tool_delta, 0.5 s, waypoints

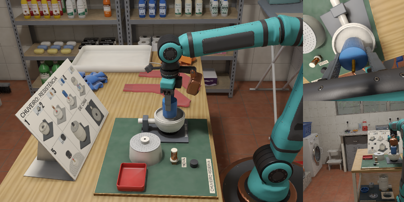R 49 657 1038, 0 100 0, 24 0 97, 55. Camera 805, -2 53 85, 100 3 0

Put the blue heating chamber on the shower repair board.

R496495425500500528490
